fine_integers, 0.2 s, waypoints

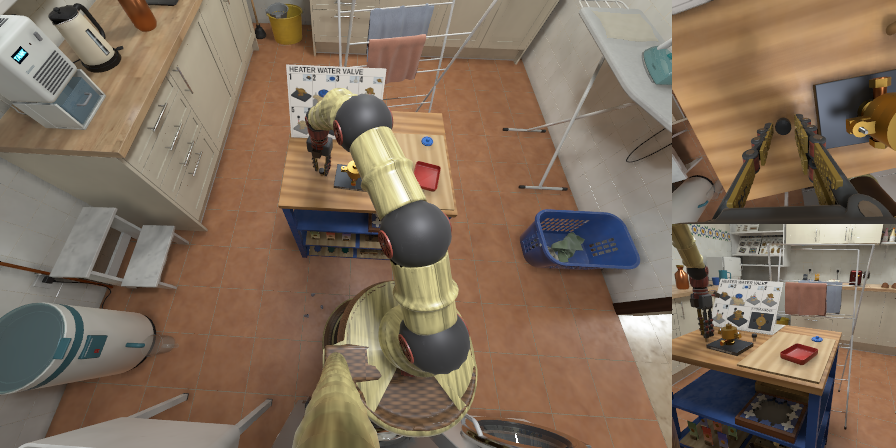R 709 254 51, 1 0 -100, -29 -96 0, 35. Camera 42 196 956, 40 0 -91, 0 -100 0
70877,25400,5050,-31069,4575,-144,3471

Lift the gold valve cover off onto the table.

70655,24085,8753,-31256,5211,-1026,7313
